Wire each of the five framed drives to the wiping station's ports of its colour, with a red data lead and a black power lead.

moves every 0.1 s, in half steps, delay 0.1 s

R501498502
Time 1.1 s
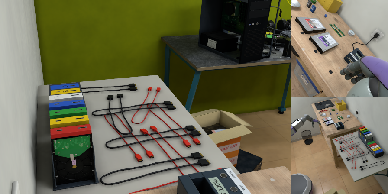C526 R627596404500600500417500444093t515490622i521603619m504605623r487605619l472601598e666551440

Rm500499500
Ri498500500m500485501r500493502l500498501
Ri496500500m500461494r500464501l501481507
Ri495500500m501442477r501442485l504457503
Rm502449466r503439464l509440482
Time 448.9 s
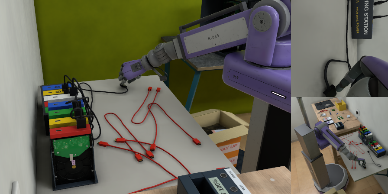C526 R483650585468571563412503452006t515530622i515565623m507536586r491531578l481532570e537600553

R494510496
R496508495
hold
hold
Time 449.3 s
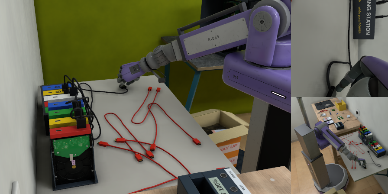C526 R482652585468571563412503452006t515530622i515565623m507536586r491531578l481532570e536601553

hold
R499500498
hold
R496502497
hold
R497504499
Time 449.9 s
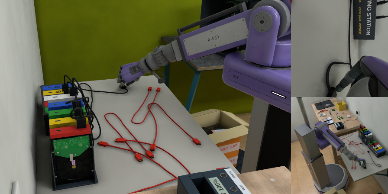C526 R481652584468571563412503452006t515530622i515565623m507536586r491531578l481532570e536602552

R499504498
R499506498
R499506498
R500508500
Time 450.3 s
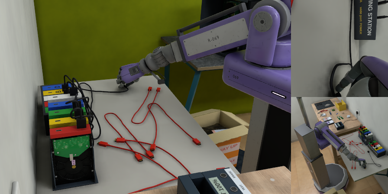C526 R481653584468571563412503452007t514529622i515565623m507536586r491531578l481532570e535603552

R498510501
R497510499t503502500
R497510499t502502500
R498512501
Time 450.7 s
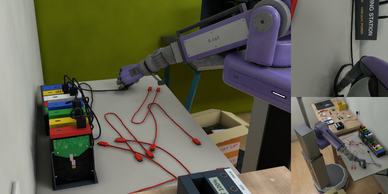C526 R481654584468570563412503452007t514529622i515565623m507536586r491531578l481532570e535604552

Rt503503500
hold
hold
R497504499
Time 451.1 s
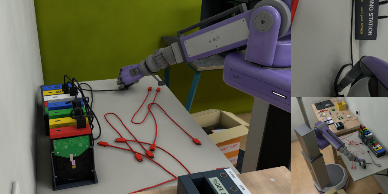C526 R481654584467570563412502452007t513529622i515565623m507536586r491531578l481532570e536604552

R498498501t504502499
R501492502
R505484502t504502499
R512476501494500510500t502501500
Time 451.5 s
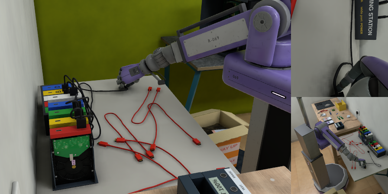C526 R481654584468571563412503452006t516531622i515565623m507536586r491531578l481532570e536603552

R515470499488500521500t499499500
R518470500483500530500t498499501
R517474499485500529500
R511484499491500518500
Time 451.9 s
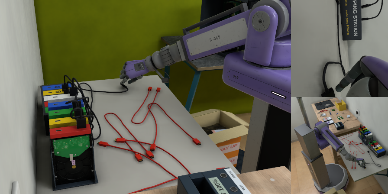C526 R483649584459571558413489452005t517531622i515565623m507536586r491531578l481532570e541602554

hold
R499498498499500503500
R499500498
R499500498500500500500
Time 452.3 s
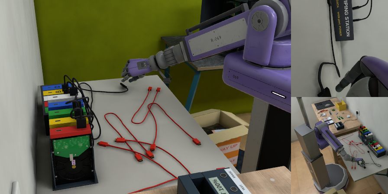C526 R485646584453569555414480453006t516530622i515565623m507536586r491531578l481532570e545603555

R499504503500498500500
R496510506500494500500
R497514508
R498514505500496500500
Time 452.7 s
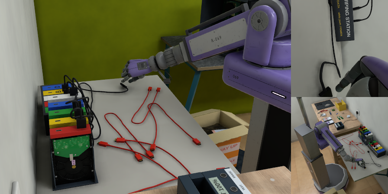C526 R484648585452569554415480451006t516530622i515565623m507536586r491531578l481532570e544604556

R497512499
R494510496
R490510494
R490510494
